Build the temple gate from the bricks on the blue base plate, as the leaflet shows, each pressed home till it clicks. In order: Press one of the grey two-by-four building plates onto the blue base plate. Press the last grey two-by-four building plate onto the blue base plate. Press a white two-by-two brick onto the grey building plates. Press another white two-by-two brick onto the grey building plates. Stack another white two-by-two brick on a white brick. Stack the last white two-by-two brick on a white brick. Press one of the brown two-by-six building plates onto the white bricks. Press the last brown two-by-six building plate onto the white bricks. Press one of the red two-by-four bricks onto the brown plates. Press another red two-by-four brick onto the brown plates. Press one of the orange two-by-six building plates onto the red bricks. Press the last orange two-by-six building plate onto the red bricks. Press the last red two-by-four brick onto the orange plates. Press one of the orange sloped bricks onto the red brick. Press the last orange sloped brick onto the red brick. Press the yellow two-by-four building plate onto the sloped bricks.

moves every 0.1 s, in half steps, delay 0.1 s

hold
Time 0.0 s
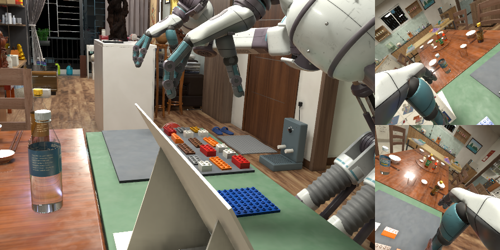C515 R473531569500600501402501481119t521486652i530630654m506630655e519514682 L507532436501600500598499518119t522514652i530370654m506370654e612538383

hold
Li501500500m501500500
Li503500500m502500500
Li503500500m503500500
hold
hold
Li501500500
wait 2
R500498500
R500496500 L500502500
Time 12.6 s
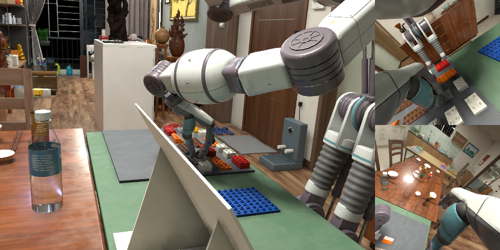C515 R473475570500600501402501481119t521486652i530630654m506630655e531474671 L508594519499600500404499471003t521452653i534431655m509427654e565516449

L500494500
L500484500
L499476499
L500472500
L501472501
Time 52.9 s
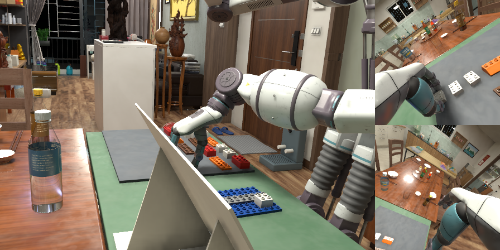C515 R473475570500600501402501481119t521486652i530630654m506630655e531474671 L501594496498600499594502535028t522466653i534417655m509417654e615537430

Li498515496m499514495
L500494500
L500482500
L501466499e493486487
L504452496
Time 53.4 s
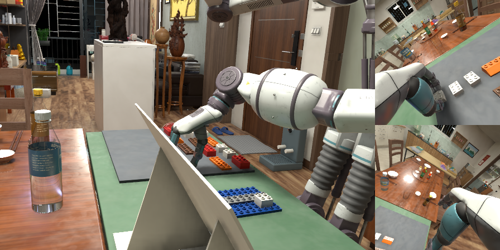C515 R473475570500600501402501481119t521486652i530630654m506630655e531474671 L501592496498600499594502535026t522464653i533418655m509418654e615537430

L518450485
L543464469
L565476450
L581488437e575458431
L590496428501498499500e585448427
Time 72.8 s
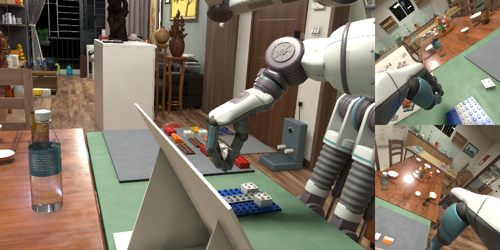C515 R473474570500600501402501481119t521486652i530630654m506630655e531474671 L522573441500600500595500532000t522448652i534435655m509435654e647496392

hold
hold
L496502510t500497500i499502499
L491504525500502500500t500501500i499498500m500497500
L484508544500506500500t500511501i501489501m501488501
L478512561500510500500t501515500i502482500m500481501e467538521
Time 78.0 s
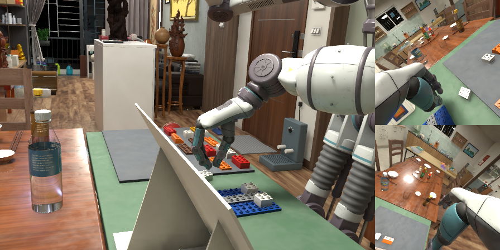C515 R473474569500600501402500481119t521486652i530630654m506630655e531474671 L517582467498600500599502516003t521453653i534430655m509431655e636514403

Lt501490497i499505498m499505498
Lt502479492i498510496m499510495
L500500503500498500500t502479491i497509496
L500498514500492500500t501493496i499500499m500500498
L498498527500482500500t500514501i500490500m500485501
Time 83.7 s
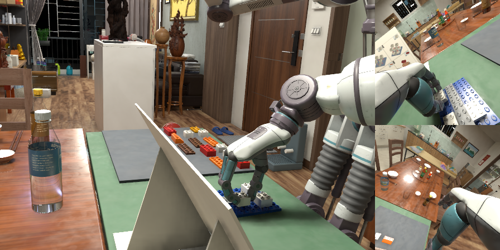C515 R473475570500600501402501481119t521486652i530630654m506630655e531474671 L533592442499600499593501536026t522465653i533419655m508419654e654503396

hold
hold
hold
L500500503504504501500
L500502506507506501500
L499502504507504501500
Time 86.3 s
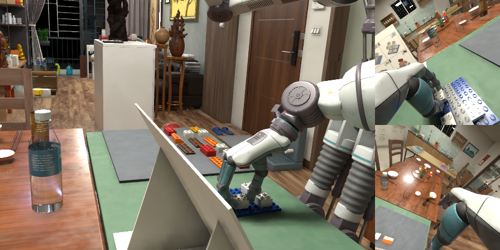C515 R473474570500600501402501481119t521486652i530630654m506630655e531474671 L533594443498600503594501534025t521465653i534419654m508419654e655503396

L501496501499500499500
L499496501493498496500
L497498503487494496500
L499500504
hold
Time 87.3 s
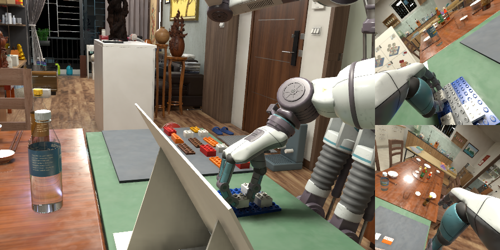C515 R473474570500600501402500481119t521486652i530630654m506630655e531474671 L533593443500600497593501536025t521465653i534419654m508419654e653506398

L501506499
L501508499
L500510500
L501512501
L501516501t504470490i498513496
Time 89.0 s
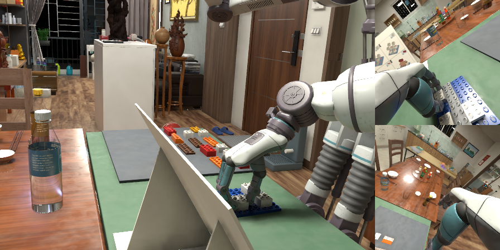C515 R473474570500600501402500481119t521486652i530630654m506630655e531474671 L533595443500600496593502537025t520465653i534419654m508419654e654507398

Lt501492498i499504499m500504499
L501502501t500501500i500499500m499500500
L500500500m500499500
L500492500i500499500
L501480501t500500499i500499500m500499500
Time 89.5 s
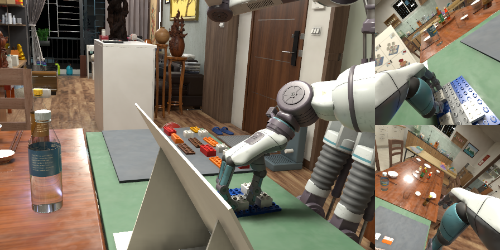C515 R473474570500600501402501481119t521486652i530630654m506630655e531474671 L533595443500600496593502537030t520467653i534418654m508418654e654507398

L499464504t500502500i500497500m500497500e493478487
L494454514t500503500e489482489
L481456535
L468470562501500499500t501501500
L456482586m501499500
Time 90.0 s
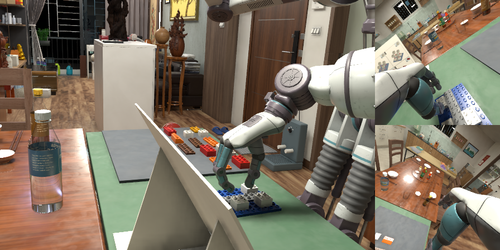C515 R473474569500600501402501481119t521486652i530630654m506630655e531474671 L530585448500600497593502537035t520470653i534415654m508415654e651505397

L448490599
L447494603501498501500t501500501e430580563
L446496601e427572566
L447498600e426566570
L446498601i500499500e425562574
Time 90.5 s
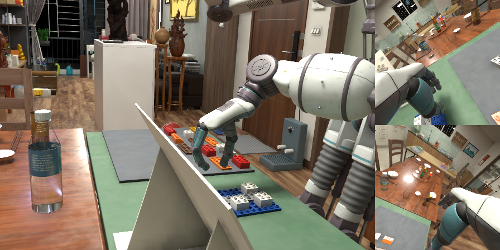C515 R473474570500600501402501481119t521486652i530630654m506630655e531474670 L517583473499600498593502538036t521470653i534415654m509414654e635524411

L447498603501498501500e426556579
L448498604e427550580
L446494601e427542580
L448498601e429536582
L448500599501500501500e432530582
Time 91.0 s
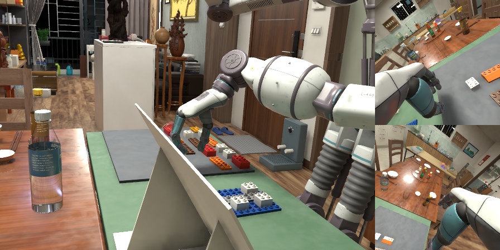C515 R473474570500600501402501481119t521486652i530630654m506630655e531474671 L503582500499600498592502539036t522470653i534414654m509414654e616538431

L451500596e436524580
L458508583501498501500e447520572
L464514569e459514561
L476524547
L486526528
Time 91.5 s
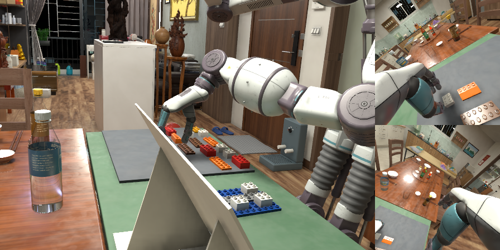C515 R473474570500600501402501481119t521486652i530630654m506630655e531474671 L491584522499600499592502540036t522470653i534414654m509414654e600544451

L496526510
L499516501
hold
L501502499
hold
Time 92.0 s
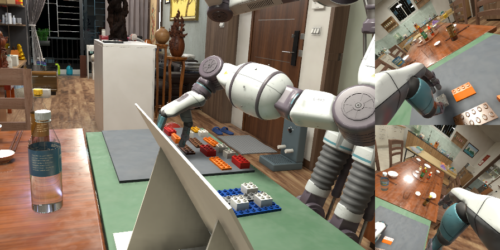C515 R473474570500600501402500481119t521486652i530630654m506630655e531474671 L490588524498600499592502539036t522470653i534414654m509414654e599545455

hold
L503502497500502500500
L506502494500504500500
L506506494
L503510497
L500518500
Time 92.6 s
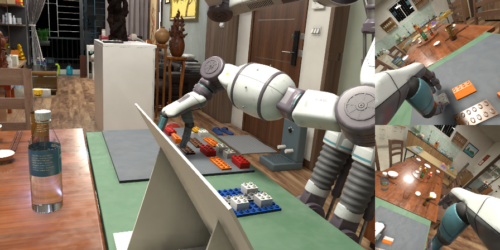C515 R473474570500600501402501481119t521486652i530630654m506630655e531474671 L491589523498600499593502538036t522470653i534414654m509414654e601545453

L499520501
L500520500
L500516500
L500512500
L500506500
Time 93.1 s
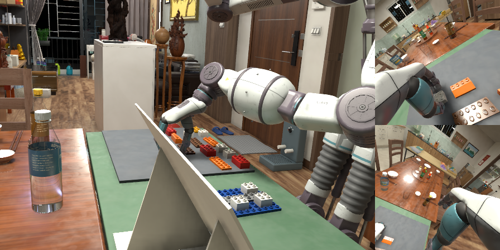C515 R473474570500600501402501481119t521486652i530630654m506630655e531474671 L491593523498600499593502538036t522470653i534414654m509414654e602546454

hold
hold
hold
Lt500496500i500502500m500503500
Lt500494500i500504500m500505500
Lm500505500
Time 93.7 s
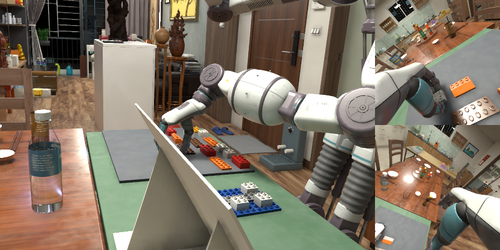C515 R473474570500600501402501481119t521486652i530630654m506630655e531474671 L491594523498600499593502538033t522468654i534415654m509415654e602546454

Lt500499500i500504501m500501500
Lt500494499i499501500m500503499
Lt501482495i499506498m499508497
Lt502472491i498511496m499513495
Lt503470489i498514496m499514494
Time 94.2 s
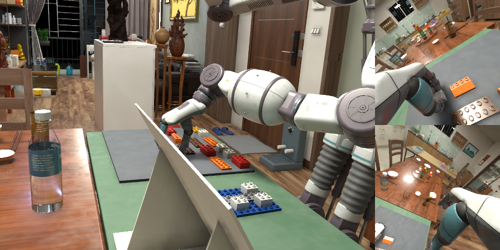C515 R473474570500600501402501481119t521486652i530630654m506630655e531474671 L491594523498600499593502538027t522464653i533417654m509418654e602546454

L500494500i498515496m499515494
L500482500
L501466499i499515496e490492490
L501452496t502472490e489488486
L511452480
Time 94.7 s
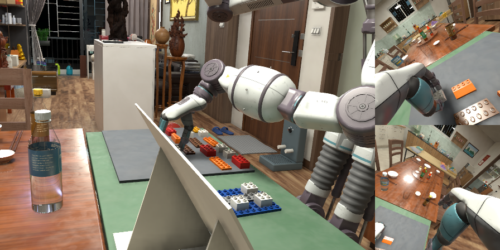C515 R473474570500600501402501481119t521486652i530630654m506630655e531474671 L491589523498600499593502538026t522463653i533417654m509418654e601546453

L524460453
L541476428
L550488411501502499500e557478418
L554496401e566470410
L556500397e571464413
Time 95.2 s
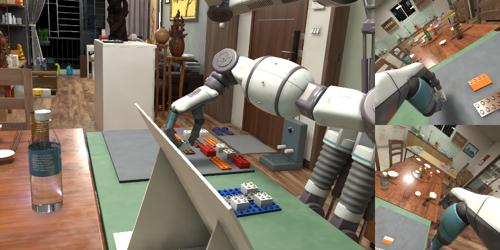C515 R473474570500600501402501481119t521486652i530630654m506630655e531474671 L500582507498600499593502537025t522463653i534417654m509418654e609542441

L554500399e575460417
L556500400e575452420
L557502399500502497500e575446420
L556500400e575440423
L554502401e573436428
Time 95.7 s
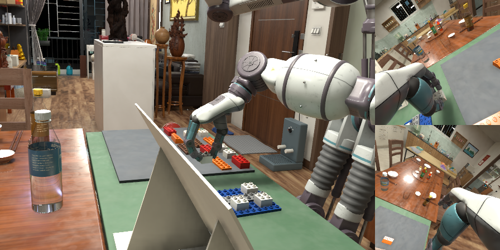C515 R473474570500600501402500481119t521486652i530630654m506630655e531474671 L515582481499600500593501536025t522463653i534417654m509418654e628530419

L550506408e568434435
L543516421
L533526439
L523536461
L510542482
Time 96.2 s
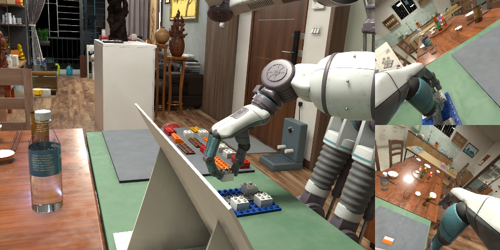C515 R473474570500600501402500481119t521486652i530630654m506630655e531474671 L526586460499600500593501536025t522463653i534417654m509418654e645516404

L501538496
L499526501
L500514500
hold
hold
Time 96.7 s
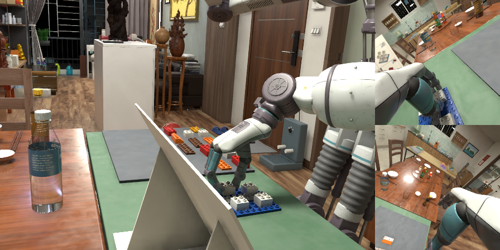C515 R473474570500600501402501481119t521486652i530630654m506630655e531474671 L527593459499600500593501536025t522463653i534417654m509418654e647517405

hold
L501502499500504503500
L503502500499506504500
L503504500499504504500
L500504500
L500504497
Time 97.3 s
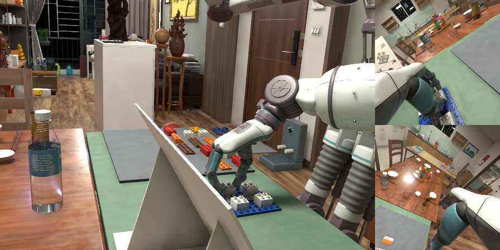C515 R473474570500600501402501481119t521486652i530630654m506630655e531474671 L527593459497600499594503534025t522463653i534417654m509418654e648517404

L500504500
L500508500
L500512500
L501514499
L501518499
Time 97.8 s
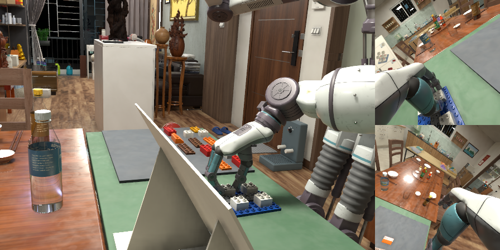C515 R473474570500600501402500481119t521486652i530630654m506630655e531474671 L527594459496600499594504534025t522463653i534417654m509418654e649517405

L501520499
L501518499
L501520499
L501518499
L501510499
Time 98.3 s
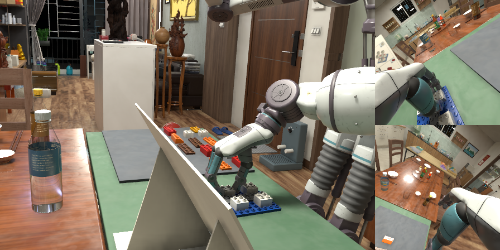C515 R473474570500600501402501481119t521486652i530630654m506630655e531474671 L527595459496600499594504534025t521463653i534417654m509418654e649517405

L501504499
hold
L501504499
hold
hold
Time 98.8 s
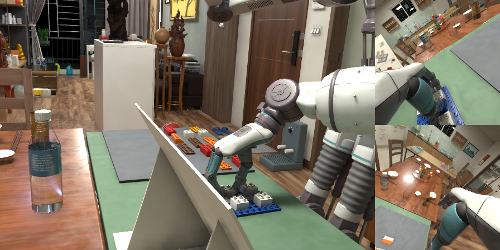C515 R473475570500600501402501481119t521486652i530630654m506630655e531474671 L527595459496600499594504534025t522463653i534417654m509418654e649517405

Lt502478493i499510497m500511496
L501502499t501492498i500504499m500504499
L501500499t500501500i500499500m499500500
L500498500m499500500
L500492500i500499500m500499500e496492493
L501482501t500500499i500499500
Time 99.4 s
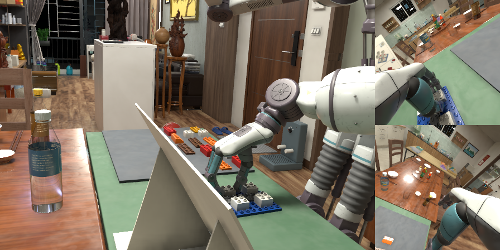C515 R473474570500600501402501481119t521486652i530630654m506630655e531474671 L527595459497600499594503534030t522466653i534416654m508417654e649517405

L501466504t500502500i500497500m500497500
L499454513500504500500t500502500
L500456537500514500500t500504500i500499500
L502468562500526500500t500503500i500501500
L504482583500542500500m501500500
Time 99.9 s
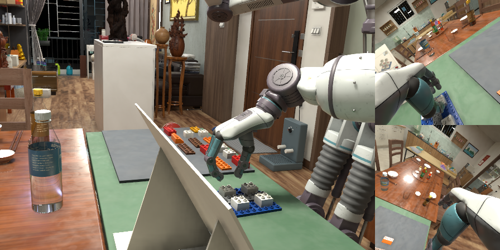C515 R473474570500600501402500481119t521486652i530630654m506630655e531474671 L527585464496600499596504527035t521469653i534413654m508414654e647514403

L502490591500552497500e469492497
L501494595500556497500e460492497
L499496593501556499500e458496500
L502502596501558499500e455500503
L501498595503558500500e446500505
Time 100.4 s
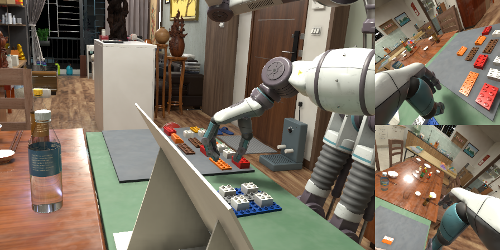C515 R473475570501600501402501481119t521486652i530630654m506630655e531474671 L528583488497600500598503481036t521470653i534414654m509414654e639514403

L501494595503556500500e441498508
L504498595501556499500
L499496596501558499500
L499498596501558499500
L499498596503556497500
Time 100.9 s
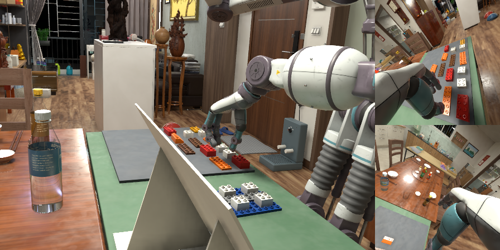C515 R473474570500600501402501481119t521486652i530630654m506630655e531474671 L529582512497600501576502435036t521470653i534414654m509414654e623514406

L502498596500556497500
L501498595500558497500
L501500595501556499500
L499506585501544499500
L501516572501532499500
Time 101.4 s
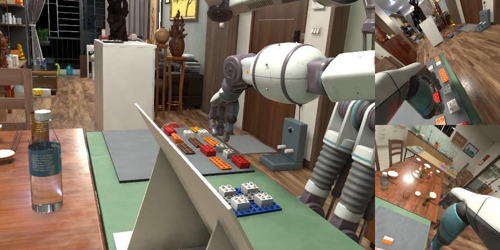C515 R473474570500600501402501481119t521486652i530630654m506630655e531474670 L529582537499600501536502407036t521470653i534414654m509414654e600515415

L501524550501518499500
L501528527501510499500
L500522511
L500514503
L500508500
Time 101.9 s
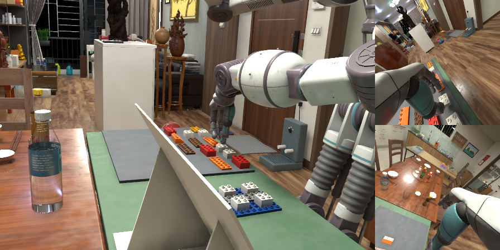C515 R473474570500600501402501481119t521486652i530630654m506630655e531474671 L529588546500600502524502403036t521470653i534414654m509414654e592519424

hold
hold
hold
L506500497
L507502496
L506506497
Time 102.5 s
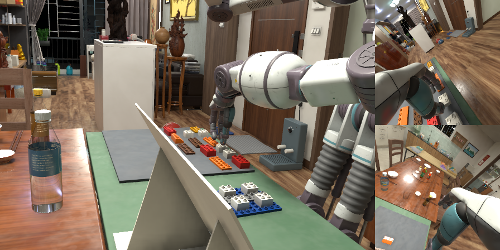C515 R473474570500600501402501481119t521486652i530630654m506630655e531474671 L529588546500600502524502403036t521470653i534414654m509414654e592519424

L503512500
L500516500
L500520500
L500518500
L500516500
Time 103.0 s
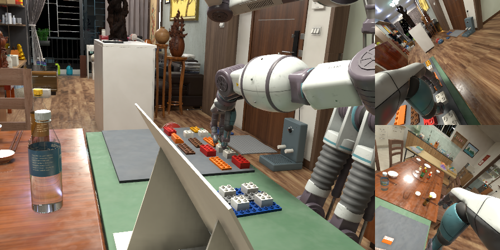C515 R473474570500600501402501481119t521486652i530630654m506630655e531474671 L530591545500600502524502403036t521470653i534414654m509414654e593520424

L499510499
L500506500
hold
hold
hold
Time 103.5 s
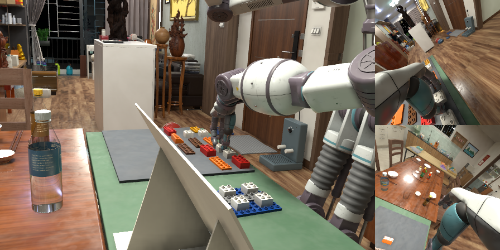C515 R473474570500600501402501481119t521486652i530630654m506630655e531474671 L530594545500600502524502403036t521470653i534414654m509414654e594521425

Lt500498500i500503500m500504500
Lt500497500i500504500m500505500
Li500505500m500505500
Lt500497501i500505500m500505500
Lt500501500i499500500m500501500
Lt501490498i499504499m499504498
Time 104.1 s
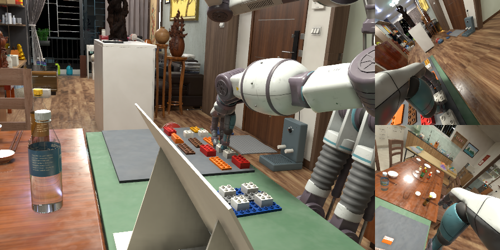C515 R473474570500600501402501481119t521486652i530630654m506630655e531474671 L530594546500600502524502403029t521468653i534419655m509419655e594521425

Lt502478494i499509497m499509496
Lt503470491i499514496m499513495
L500494500t502472491m499513495
L500484500t503471491i498515496m499515495
L499470499
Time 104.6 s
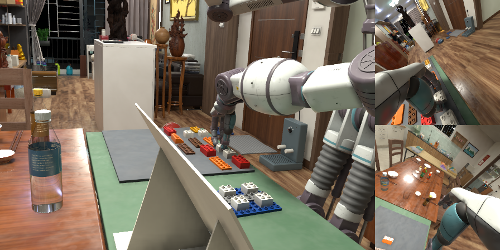C515 R473474570500600501402501481119t521486652i530630654m506630655e531474671 L530593545500600502524502403026t522465653i534419654m509420654e594521425

L500456497
L504450482500498500500
L509458455e513464459
L512472427500498500500
L515484404500498500500
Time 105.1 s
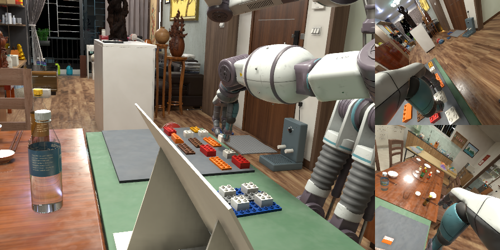C515 R473474570500600501402501481119t521486652i530630654m506630655e531474671 L531583539499600502525502403025t522466653i534420655m509420655e595516419

L519492394500496497500
L519496388500496497500
L519500388500496500500
L519500388500496500500
L521500390499494499500
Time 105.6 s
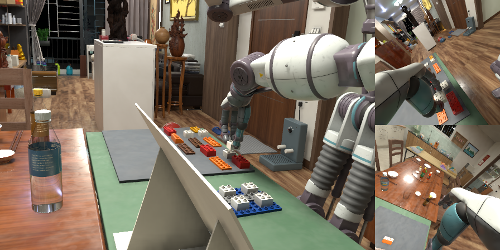C515 R473474570500600501402501481119t521486652i530630654m506630655e531474671 L536581511499600502529502404025t522466653i534420655m509420655e611503402

L519498388
L519500388500496497500e558440459
L518500390501496499500
L518500390500494500500
L521500390
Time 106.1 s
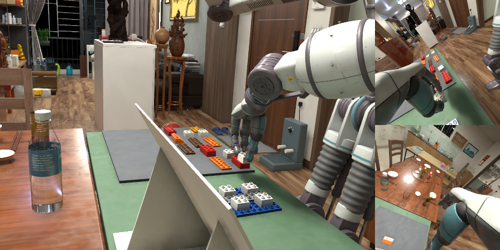C515 R473474570500600501402500481119t521486652i530630654m506630655e531474671 L541580482500600502533502405025t521466653i534420655m509420655e627489391

L519500391499496499500
L516502394499496499500
L516508405499496499500
L513514419
L510524442t502471490
